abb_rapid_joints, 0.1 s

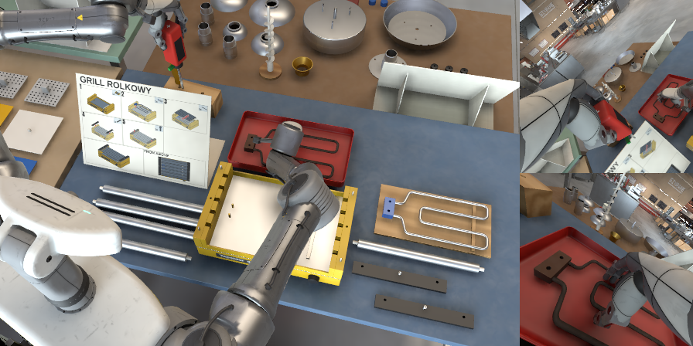R joints 84 12 -120 57 60 -21 81, 792 68 20, -1 8 -100, 94 34 1, 69, tips 12 8 134, 25 93 136, 7 94 135, -11 93 131. L joints 111 83 -90 116 85 -69 60, 643 299 479, 0 0 -100, -100 0 0, 36, tips 14 -24 134, 26 -75 135, 7 -76 135, -11 -47 60. Torso joints 758. Base. Camera 21 -416 1280, 43 33 -84, 56 -83 -4
T_ROB_R: MoveAbsJ [84.4,12.5,-120.1,56.9,60.1,-21.1,81.3], vmax, fine, tool0;
T_ROB_R: g_MoveTo 69.4;
T_ROB_R: Set_thumb [11.6,7.8,134.0];
T_ROB_R: Set_index [25.4,92.6,135.8];
T_ROB_R: Set_middle [6.8,94.2,135.2];
T_ROB_R: Set_ring [-11.2,93.3,131.4];
T_ROB_L: MoveAbsJ [111.5,82.6,-90.1,116.2,85.3,-68.8,60.3], vmax, fine, tool0;
T_ROB_L: g_MoveTo 35.7;
T_ROB_L: Set_thumb [14.2,-23.7,134.0];
T_ROB_L: Set_index [25.7,-75.4,135.3];
T_ROB_L: Set_middle [6.6,-75.8,135.1];
T_ROB_L: Set_ring [-10.7,-47.1,60.2];
Set_torso [758.1];
Set_base [0.0,0.0,0.0];

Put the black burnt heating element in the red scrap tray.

T_ROB_R: MoveAbsJ [85.2,13.6,-119.6,58.9,59.7,-21.8,81.8], vmax, fine, tool0;
T_ROB_R: g_MoveTo 70.5;
T_ROB_R: Set_thumb [11.7,9.4,134.0];
T_ROB_R: Set_index [24.7,93.0,135.8];
T_ROB_R: Set_middle [5.9,98.1,135.1];
T_ROB_R: Set_ring [-11.2,93.7,131.4];
T_ROB_L: MoveAbsJ [111.6,82.6,-90.0,116.2,85.4,-68.9,60.3], vmax, fine, tool0;
T_ROB_L: g_MoveTo 20.8;
T_ROB_L: Set_thumb [19.2,-59.7,120.9];
T_ROB_L: Set_index [23.3,-58.3,130.3];
T_ROB_L: Set_middle [6.3,-56.8,127.1];
T_ROB_L: Set_ring [-11.1,-46.4,60.3];
Set_base [0.1,0.0,0.0];
